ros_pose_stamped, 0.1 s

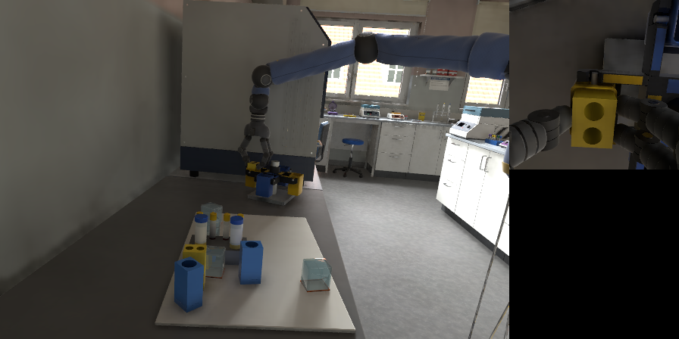R 836 -684 134, 1 0 -100, -89 46 -1, 35, tips 0 -30 176, 15 28 177, -15 28 178. Base. Camera 922 786 463, -6 -97 -24, -100 4 7
pose: {position: {x: 0.8358, y: -0.6838, z: 0.1341}, orientation: {x: -0.521, y: 0.853, z: -0.003, w: 0.004}}
gripper: {position: 0.0352}
thumb: {thumb_x: 0.0000, thumb_y: -0.0300, thumb_z: 0.1758}
index: {index_x: 0.0152, index_y: 0.0278, index_z: 0.1772}
middle: {middle_x: -0.0152, middle_y: 0.0275, middle_z: 0.1776}
base: {forward: 0.0000, left: 0.0000, turn_left: 0.000}

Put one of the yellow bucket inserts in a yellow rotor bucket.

pose: {position: {x: 0.8358, y: -0.6837, z: 0.1347}, orientation: {x: -0.521, y: 0.854, z: -0.002, w: 0.004}}
gripper: {position: 0.0392}
thumb: {thumb_x: 0.0000, thumb_y: -0.0312, thumb_z: 0.1757}
index: {index_x: 0.0152, index_y: 0.0308, index_z: 0.1772}
middle: {middle_x: -0.0152, middle_y: 0.0305, middle_z: 0.1777}
